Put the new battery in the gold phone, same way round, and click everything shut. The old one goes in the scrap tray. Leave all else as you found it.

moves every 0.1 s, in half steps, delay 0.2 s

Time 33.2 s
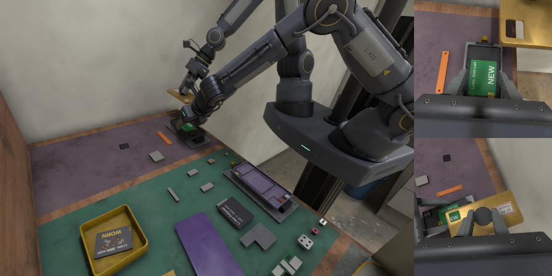C533 R480573445449583478461500592032e558464471 L487597419464580547579500561063e563494379

L503492501500500500471
L503478501
L494462492
L480456477
L462464461
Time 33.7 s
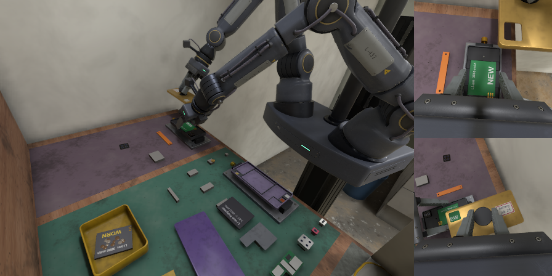C533 R480573445449583478461500592032e558464471 L487595419464580547579500561063e563493380

L445486443500498500500
L439506437
L445520443
L465528461
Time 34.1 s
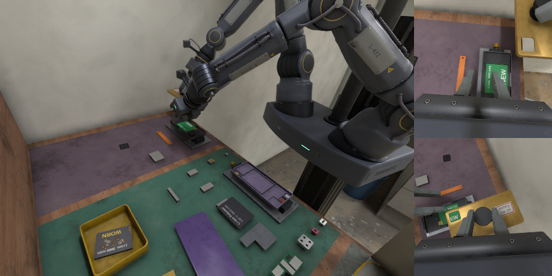C533 R480573445449583478461500592032e558464471 L479589411464580547579500561034e563494378

L485530481
L496522493
hold
hold
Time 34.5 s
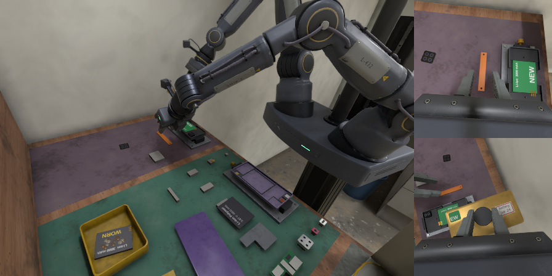C533 R480573445449583478461500592032e559464471 L470594402464581547579500562034e557503374

hold
hold
L497506509
L492516520
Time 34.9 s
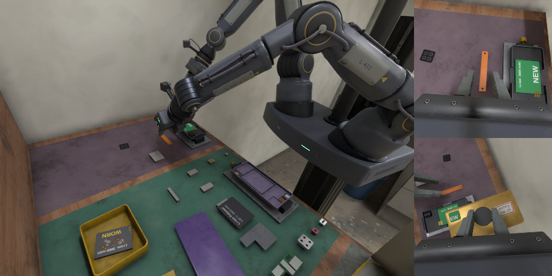C533 R480573445449583478461500592032e559464471 L470596402463580547579500562034e556504373

L488526522
L489528519
L495524511
L501516504500500500466
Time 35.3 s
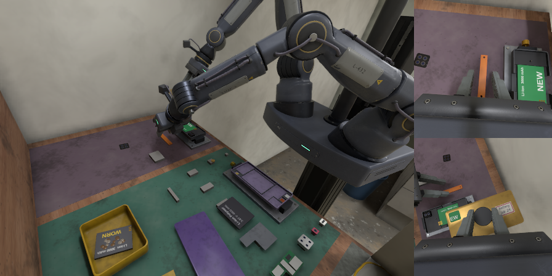C533 R480573445449583478461500592032e559464471 L467601407463581547579500562034e554510376

L502510499
hold
L503500498
hold
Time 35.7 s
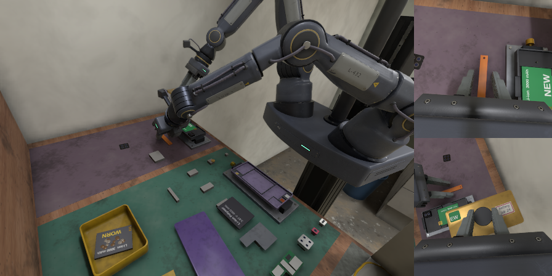C533 R480573445449583478461500592032e559464471 L467604407464581547579500562034e553512377

hold
hold
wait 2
L502486499
L503472501
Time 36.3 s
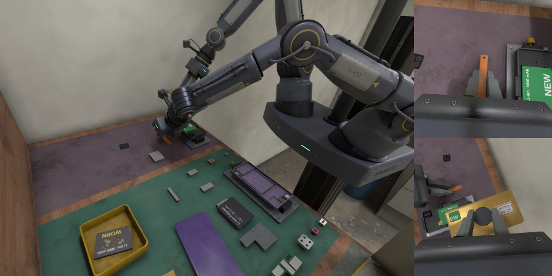C533 R480573445449583478461500592032e559464471 L467604407464581547579500562014e553512376

L504452499e511474512
L508440502
L526440514
L547452527
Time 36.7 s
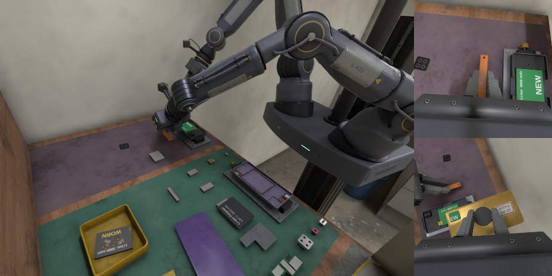C533 R480573445449583478461500592032e558464471 L467596407463581547579500562014e555509377

L563470537
L572490543
L566508538
L552516531
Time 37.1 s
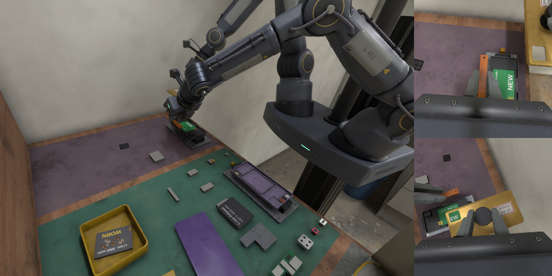C533 R480573445449583478461500592032e558464471 L477588414463580547579500562014e562496380

L529522514
L513522506
L504514499
hold
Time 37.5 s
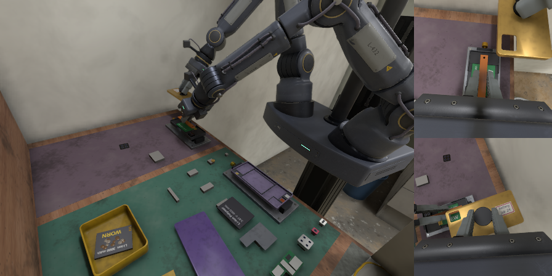C533 R480573445449583478461500592032e558464471 L486592419463581546579500562014e565491381

hold
L502498499500498500500
L502500499
L503504501
L502504499
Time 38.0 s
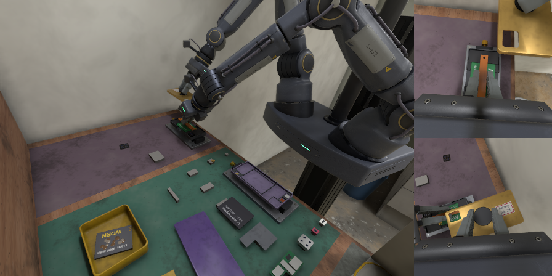C533 R480573445449583478461500592032e558464471 L486593419463581546578500562014e564492381

L502506499
L502508499
L502510499
L502512499
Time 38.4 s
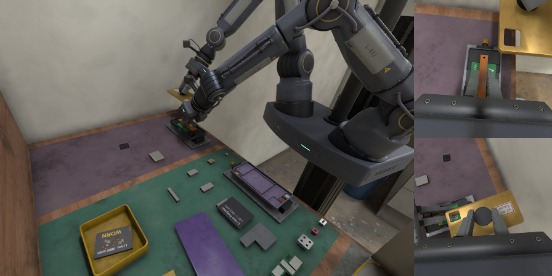C533 R480573445449583478461500592032e558464471 L486595419463581546578500562014e564493381

L502516499
L503518501
L503520501
hold
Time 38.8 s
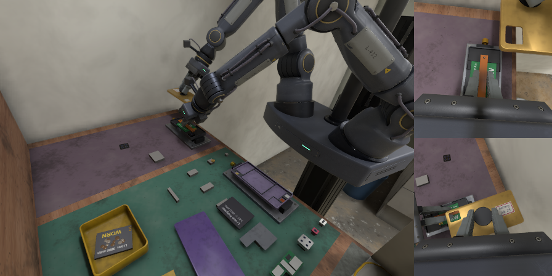C533 R480573445449583478461500592032e558464471 L486595419463580547578500562014e563494380

hold
L503510501
L503504501
L503500501
L503498501
L503496501
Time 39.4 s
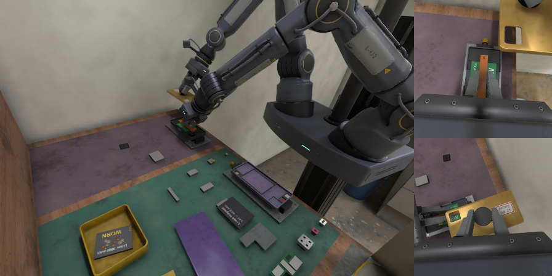C533 R480573445449583478461500592032e558464471 L486595419463580547578500562014e563494380

hold
hold
L503494501500500500518
hold
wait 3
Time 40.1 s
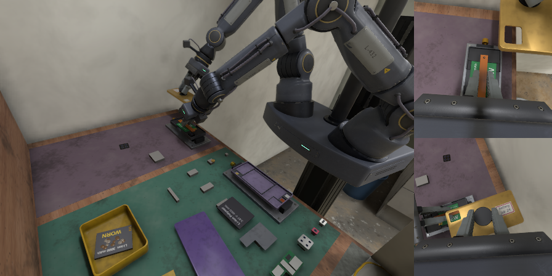C533 R480573445449583478461500592032e558464471 L486595419463581546578500562017e564493381

hold
L502492496
L502478496
L509460492500500500528
L519444478
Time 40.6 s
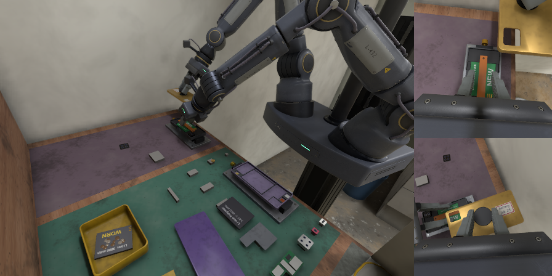C533 R480573445449583478461500592032e558464471 L486594419463581546578500562032e564493381

R506500491 L534440461
R508504476 L548444442
R513510455 L556452432
R518516433 L556456429
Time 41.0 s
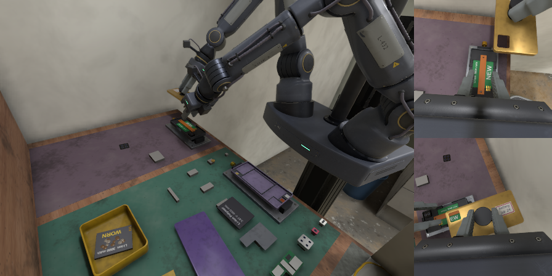C533 R480573444449583478460500592032e558464471 L490584415463581546578500562032e570484378

R523520415501500502500 L556458432
R526522406 L551462440
R525532414 L540468452
R520546432 L528478467
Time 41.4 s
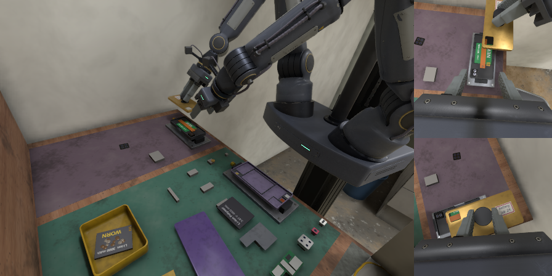C533 R483577431449583478461500592032e556464460 L501574400463580546578500563060e581473367

R513550455 L517486482
R507542481 L507494493
R503524498
R503510501
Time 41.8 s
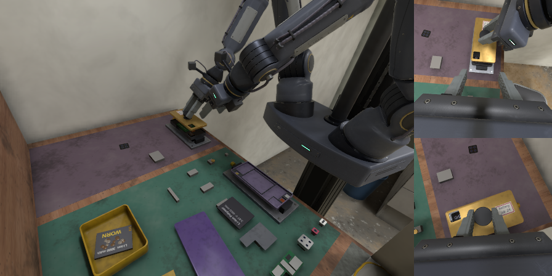C533 R487586416448583479461499592032e549468447 L508569392463580547578500562060e587469362

hold
hold
hold
hold
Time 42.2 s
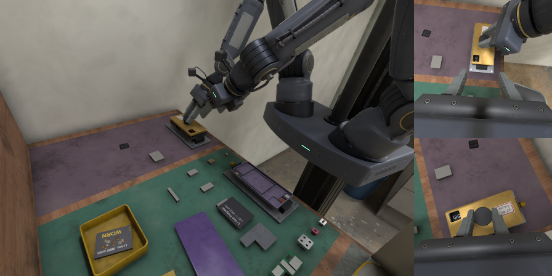C533 R487589415448583478461500592032e546470448 L508569392463581546578500562060e587468362

R501498502
hold
R501498502
hold
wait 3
